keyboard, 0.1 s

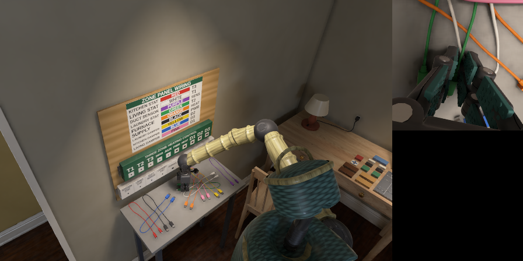R -5 1311 1059, 1 100 1, 12 0 -99, 12. Camera 1332, 3 63 78, 100 -5 0

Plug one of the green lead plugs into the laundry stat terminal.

> r6 x11
